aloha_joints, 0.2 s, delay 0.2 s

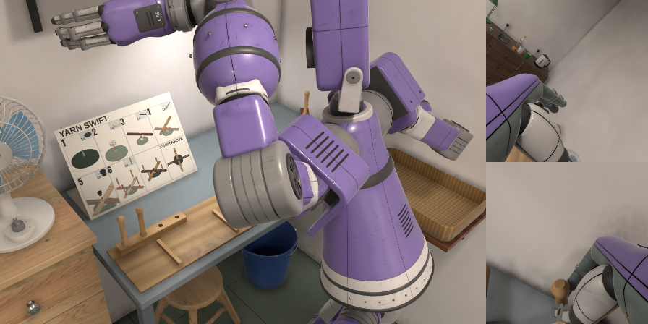R joints -32 41 53 105 30 -54 88, 252 -664 168, 56 -1 -83, -3 -100 -1, 4, tips 15 32 124, 16 57 126, 7 45 62, -10 43 56. L joints 42 124 33 119 80 -88 148, 333 359 785, 98 -7 -20, -6 -100 6, 96, tips 15 12 123, 21 -106 124, 4 -106 125, -13 -107 122. Torso joints 511. Base. Camera -284 824 1014, 47 -67 -57, -82 -58 0
[0.734, 2.170, 0.568, 2.072, 1.396, -1.536, 2.583, 1.00, 0.015, 0.012, 0.123, 0.021, -0.106, 0.124, 0.004, -0.106, 0.125, -0.013, -0.107, 0.122, -0.553, 0.714, 0.923, 1.830, 0.524, -0.936, 1.529, 0.05, 0.015, 0.032, 0.124, 0.016, 0.057, 0.126, 0.007, 0.045, 0.062, -0.010, 0.043, 0.056, 0.511, 0.000, 0.000, 0.000]

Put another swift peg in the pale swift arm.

[0.734, 2.170, 0.567, 2.072, 1.395, -1.536, 2.583, 1.00, 0.015, 0.012, 0.123, 0.021, -0.106, 0.124, 0.004, -0.106, 0.125, -0.013, -0.107, 0.122, -0.548, 0.711, 0.915, 1.817, 0.516, -0.924, 1.527, 0.00, 0.016, 0.045, 0.120, 0.018, 0.044, 0.120, 0.007, 0.045, 0.062, -0.010, 0.043, 0.056, 0.511, 0.000, 0.000, 0.000]
